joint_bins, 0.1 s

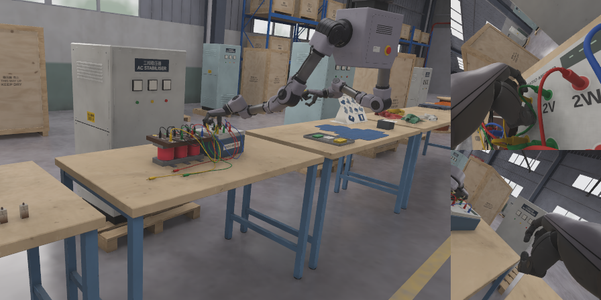R joints -3 13 112 63 -51 -45, 511 -172 283, 42 43 -80, 61 51 60, 10, tips 15 29 108, 22 64 110, 5 43 75, -11 40 66, -27 38 59. L joints 19 13 53 -44 -46 58, 558 507 143, 0 39 -92, -77 -59 -25, 12, tips 17 -25 108, 22 -64 109, 5 -42 72, -11 -40 69, -27 -37 60. Torso joints 710. Base. Camera -1101 1572 552, 79 -56 -26, -57 -82 7

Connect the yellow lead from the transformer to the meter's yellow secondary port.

128 128 128 128 128 128 26 128 128 128 128 128 128 128 128 128 128 128 128 128 128 128 128 128 130 127 125 125 33 127 127 128 128 128 128 128 127 129 128 128 128 128 128 128 128 128 128 128
